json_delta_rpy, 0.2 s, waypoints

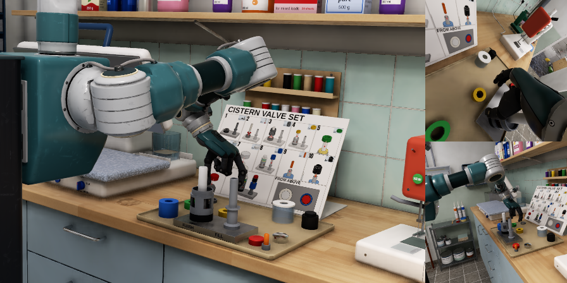R 566 -15 108, 0 0 -100, 29 -96 0, 64, tips 15 7 124, 24 86 125, 7 86 126, -10 41 63, -21 40 57. Base. Camera -618 -881 469, 78 60 -17, 61 -79 4

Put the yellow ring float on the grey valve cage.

{"arm": {"position": {"x": 18.0, "y": 1.3, "z": -30.0}, "rotation": {"roll": 0.0, "pitch": -0.4, "yaw": 8.5}, "thumb": {"thumb_x": -0.8, "thumb_y": 0.1, "thumb_z": 0.0}, "index": {"index_x": 0.0, "index_y": 0.2, "index_z": 0.0}, "middle": {"middle_x": 0.2, "middle_y": 0.3, "middle_z": 0.0}, "ring": {"ring_x": 0.0, "ring_y": -0.4, "ring_z": 2.3}, "little": {"little_x": 0.0, "little_y": 0.0, "little_z": 2.0}}, "base": {"forward": 0.2, "left": 0.2, "turn_left": 0.0}}
